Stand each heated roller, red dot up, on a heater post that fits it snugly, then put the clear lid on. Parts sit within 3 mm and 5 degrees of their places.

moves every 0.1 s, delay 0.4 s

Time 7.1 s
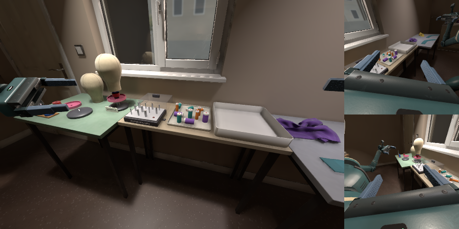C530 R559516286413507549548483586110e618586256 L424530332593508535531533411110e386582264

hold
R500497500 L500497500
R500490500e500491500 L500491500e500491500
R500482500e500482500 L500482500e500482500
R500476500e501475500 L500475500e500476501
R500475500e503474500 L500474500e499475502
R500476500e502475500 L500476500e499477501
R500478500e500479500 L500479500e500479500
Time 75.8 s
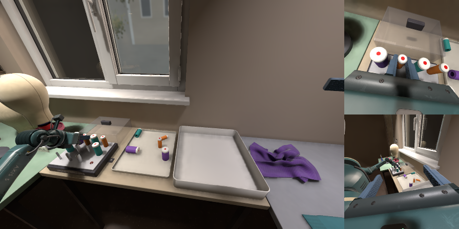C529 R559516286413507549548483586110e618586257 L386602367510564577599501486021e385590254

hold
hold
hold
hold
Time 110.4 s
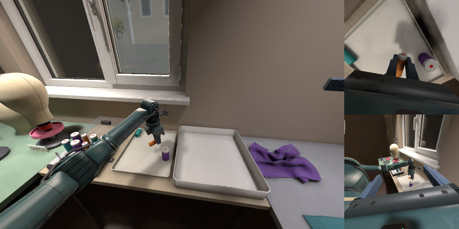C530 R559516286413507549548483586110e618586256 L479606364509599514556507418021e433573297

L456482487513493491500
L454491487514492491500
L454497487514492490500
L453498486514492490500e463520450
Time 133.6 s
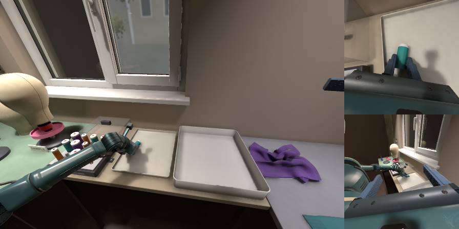C529 R559516286413507549548483586110e618586256 L448619365509575565586527457028e392579275

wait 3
L500497500499500500500
L500493500497500500500
L501485500492499500500
L501479500487498500500
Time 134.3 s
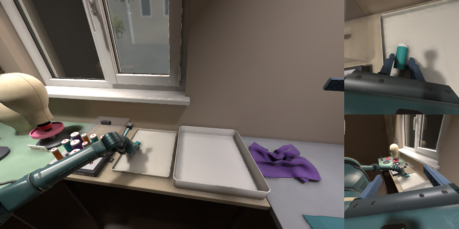C530 R559516286413507549548483586110e618586256 L448619365510576564586526456039e392579274

L502477501483498500500
L502481502481498500500
L502489502480498500500
L502497502480498500508
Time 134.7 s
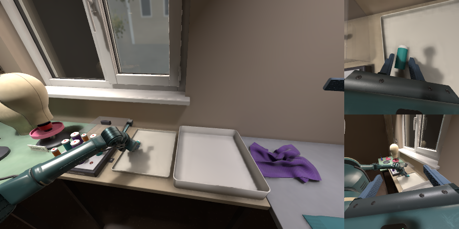C530 R559516286413507549548483586110e618586256 L448615365509581558587523455039e393577276

L503501502481498500500
L503501501483498500500
L502500500487499500500
L501500500492499500500
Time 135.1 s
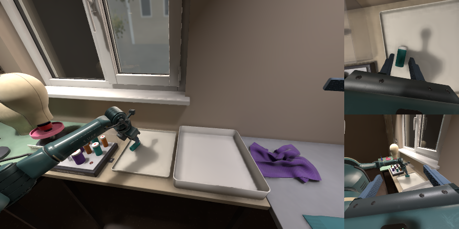C530 R559516286413507549548483586110e618586256 L449608366507593535588510453040e400570286

hold
hold
hold
L500503501
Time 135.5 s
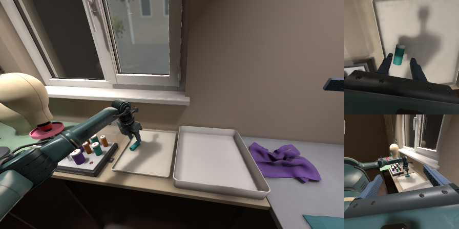C530 R559516286413507549548483586110e618586256 L450609367507599514589500454047e410565293

L500506502
L500514505
L500521507
L500526507
L500525507500499501500
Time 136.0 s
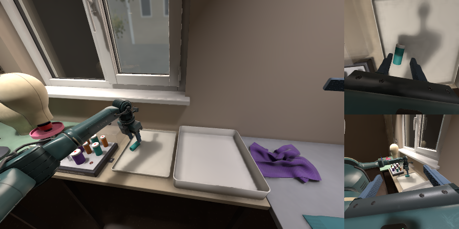C530 R559516286413507549548483586110e618586256 L450609367507599513589500455047e411564294

L500518506
L501509504
L500503502
L500501500
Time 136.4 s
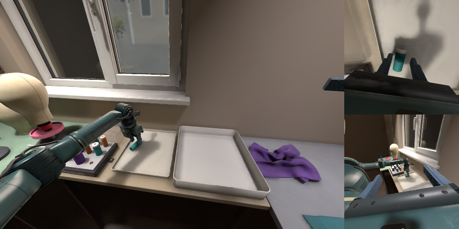C530 R559516286413507549548483586110e618586256 L450617369507599512589500455047e414567295

hold
L500500500500500500460
L500500500500500500460
L500500500500500500460
